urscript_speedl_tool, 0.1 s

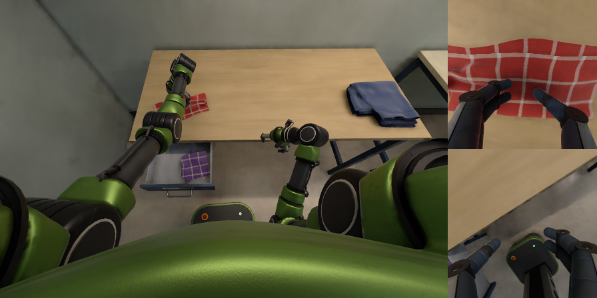R 228 674 338, -2 98 20, 90 10 -42, 70, tips 0 -44 145, 12 42 146, -12 43 147. L -239 704 609, -1 100 0, -97 -1 -26, 34, tips 0 26 146, 12 -25 147, -12 -25 147. Base. Camera 1561, 0 91 42, 100 0 0

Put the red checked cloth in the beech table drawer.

speedl(in_tool([0.000, 0.000, 0.000, 0.00, 0.00, 0.00]), a=5) # right
rq_move(113) # right
set_thumb([0.000, 0.000, 0.000]) # right
set_index([0.000, 0.000, 0.000]) # right
set_middle([0.000, 0.000, 0.000]) # right
speedl(in_tool([0.007, 0.008, 0.006, 0.08, 0.03, 0.00]), a=5) # left
rq_move(171) # left
set_thumb([0.000, 0.060, 0.000]) # left
set_index([0.000, -0.061, 0.000]) # left
set_middle([0.000, -0.066, -0.001]) # left
set_base([0.000, 0.000, 0.00])
